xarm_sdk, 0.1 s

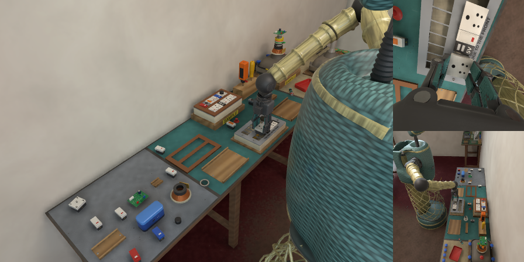R 572 -201 97, 1 -1 -100, -97 -24 -1, 45. Camera -212 623 933, 68 -40 -61, -55 -84 -6
arm.set_servo_cartesian([572.1, -200.9, 97.5, -179.3, -0.6, -76.0])
arm.set_gripper_position(340)

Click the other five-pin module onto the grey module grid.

arm.set_servo_cartesian([571.0, -200.0, 84.1, -179.4, -0.6, -76.0])
arm.set_gripper_position(263)
